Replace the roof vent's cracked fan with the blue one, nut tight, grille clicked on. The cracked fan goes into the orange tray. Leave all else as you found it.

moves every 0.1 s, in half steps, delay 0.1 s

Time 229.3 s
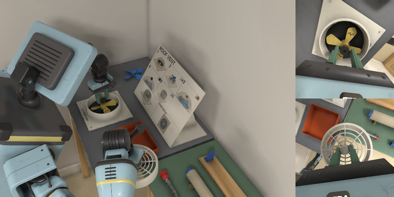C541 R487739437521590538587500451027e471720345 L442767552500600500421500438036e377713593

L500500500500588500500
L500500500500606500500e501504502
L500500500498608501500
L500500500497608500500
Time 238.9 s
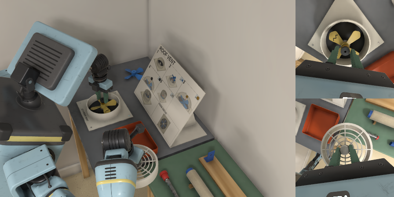C541 R487739437521590538587500451027e471719345 L442767552500600500575500434036e378720593

L500500500499608498500
L500500500500608500500
L500500500500610500500e500498500
L500500500500602500500
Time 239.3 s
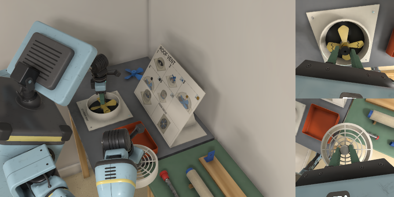C541 R486739437521590538587500451027e471719345 L442767552500600500511500401036e378721593

L500500500500562500500
L500500500500522500500
hold
L500500500500500500479
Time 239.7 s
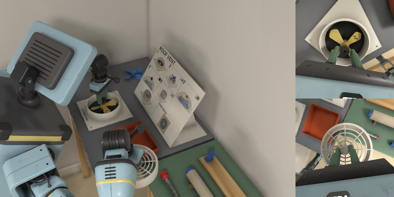C541 R487739437521590538587500451027e471719345 L442767552500600500453500412036e378721593

hold
hold
hold
L500500500500492500500
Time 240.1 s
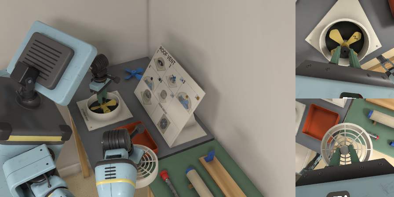C541 R487739437521590538587500451027e471719345 L442767552500600500453500412027e378721593

L500500500500452500500
L500500500500412500500
L500500500501394502500
L498500501501390502500e500492500
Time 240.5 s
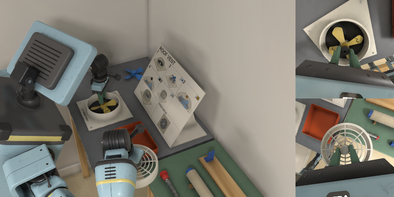C541 R486739437521590538587500451027e471719345 L442767552500600500486500401027e378721593

L498500501501390502500
L500500503503392500500
L500500503503392500500
L500500503503390500500e502492499
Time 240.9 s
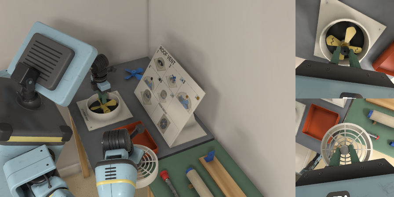C541 R487739437521590538587500451027e471720345 L442767552500600500564500423027e378720593

L498500504501390502500
L498500504501390502500
L498500504502390503500e502492499
L496500505502390503500
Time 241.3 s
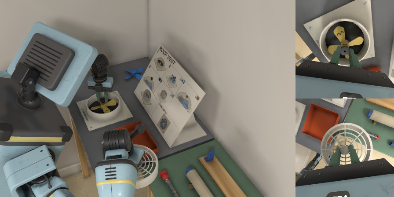C541 R487739437521590538587500451027e471720345 L443767551501600499600499497027e377719593

L495500504502390503500
L495500504502390503500e502492499
L495500504501392504500
L495502504501392504500
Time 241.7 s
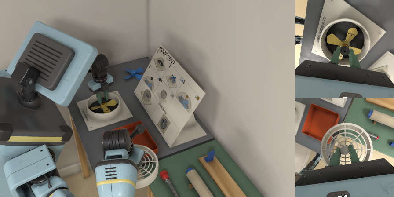C541 R487739437521590538587500451027e471720345 L443767552501600500576499565027e377718593

L494502502500390503500e497488500
L494502502501390502500
L494502502501390504500
L494502502500390503500
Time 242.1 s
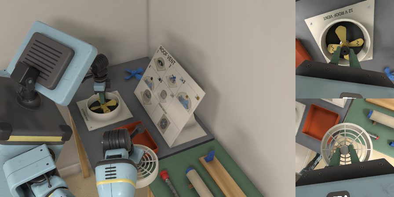C541 R487739437521590538587500451027e471719345 L443767552501600500493500600027e377716593

L493502501501392502500
L494502499500392503500e502492499
L494502499500390503500
L494502499500390503500
